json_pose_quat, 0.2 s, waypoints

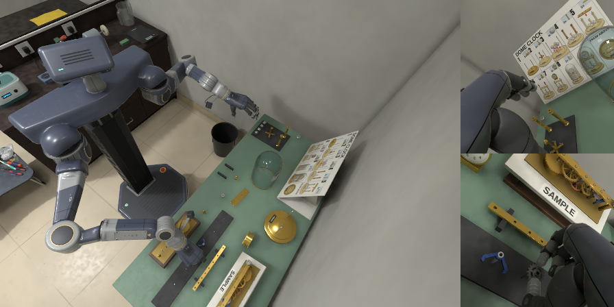R 626 -181 44, 0 0 -100, 100 0 0, 9, tips 18 29 107, 18 63 108, 6 43 68, -10 40 61, -21 40 55. L 439 419 257, 35 20 -91, -89 -21 -39, 96, tips 15 12 123, 21 -106 124, 4 -106 125, -13 -107 122, -28 -104 102. Base. Camera 780 -259 1108, -27 46 -85, 80 59 7
{"right": {"position": [0.626, -0.181, 0.044], "rotation": [0.001, 0.708, 0.706, -0.001], "gripper": 0.009, "thumb": [0.018, 0.029, 0.107], "index": [0.018, 0.063, 0.108], "middle": [0.006, 0.043, 0.068], "ring": [-0.010, 0.040, 0.061], "little": [-0.021, 0.040, 0.055]}, "left": {"position": [0.439, 0.419, 0.257], "rotation": [0.192, -0.775, 0.596, -0.080], "gripper": 0.096, "thumb": [0.015, 0.012, 0.123], "index": [0.021, -0.106, 0.124], "middle": [0.004, -0.106, 0.125], "ring": [-0.013, -0.107, 0.122], "little": [-0.028, -0.104, 0.102]}, "base": [0.000, 0.000, 0.000]}

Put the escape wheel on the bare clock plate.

{"right": {"position": [0.625, -0.181, 0.055], "gripper": 0.000, "thumb": [0.018, 0.033, 0.105], "index": [0.019, 0.056, 0.105], "middle": [0.006, 0.043, 0.066], "ring": [-0.010, 0.040, 0.058], "little": [-0.021, 0.040, 0.053]}}
